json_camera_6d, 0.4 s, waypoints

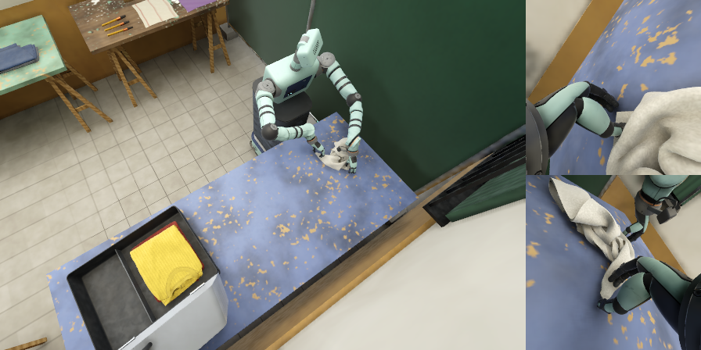R 359 -142 1588, 5 47 88, 78 53 -33, 34, tips 13 15 104, 18 62 105, 3 62 105. L 543 -41 1546, -2 38 92, -33 -87 36, 32, tips 13 -17 105, 18 -62 105, 3 -62 105. Base. Camera 1397, 1 -42 -91
{"right": {"position": [0.359, -0.142, 1.588], "rotation": [0.620, -0.706, 0.343, 0.783, 0.529, -0.327], "gripper": 0.034, "thumb": [0.013, 0.015, 0.104], "index": [0.018, 0.062, 0.105], "middle": [0.003, 0.062, 0.105]}, "left": {"position": [0.543, -0.041, 1.546], "rotation": [-0.944, 0.296, -0.146, -0.330, -0.875, 0.356], "gripper": 0.032, "thumb": [0.013, -0.017, 0.105], "index": [0.018, -0.062, 0.105], "middle": [0.003, -0.062, 0.105]}, "base": [0.000, 0.000, 0.000]}

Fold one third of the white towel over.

{"right": {"position": [0.359, -0.140, 1.591], "rotation": [0.619, -0.706, 0.343, 0.783, 0.529, -0.326], "gripper": 0.035, "thumb": [0.013, 0.015, 0.104], "index": [0.018, 0.062, 0.105], "middle": [0.003, 0.063, 0.105]}, "left": {"position": [0.543, -0.040, 1.551], "rotation": [-0.944, 0.296, -0.146, -0.330, -0.875, 0.356], "gripper": 0.032, "thumb": [0.013, -0.017, 0.105], "index": [0.018, -0.062, 0.105], "middle": [0.003, -0.062, 0.105]}, "base": [0.000, 0.000, 0.000]}
